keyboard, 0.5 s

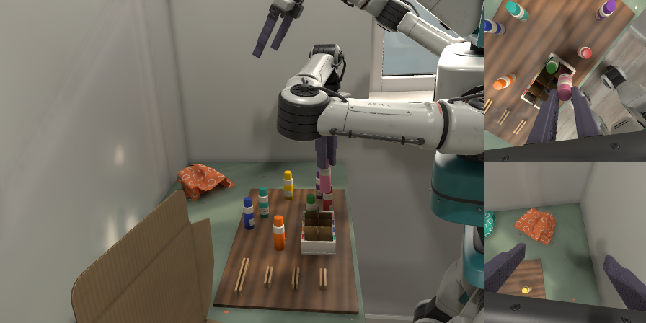R 61 190 1372, -45 87 22, 44 0 90, 128. L 182 431 1031, 1 100 0, 81 -1 58, 21. Base. Camera 631, -3 37 93, 100 7 0

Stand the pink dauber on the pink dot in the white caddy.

L> a1 f38 s1 x4
